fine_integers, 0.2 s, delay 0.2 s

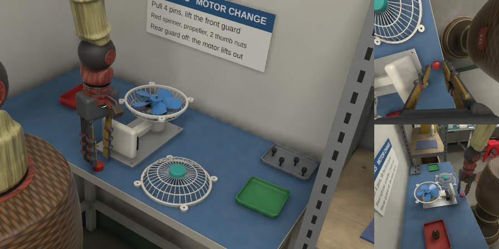R 343 72 852, 0 0 -100, -100 2 0, 36. Base. Camera -215 -705 1565, 63 56 -54, 70 -71 9
34262,7217,85164,21928,-22470,-14,3649,0,0,0

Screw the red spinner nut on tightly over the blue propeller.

34285,7425,83630,21921,-22465,-22,3649,14,-3,2
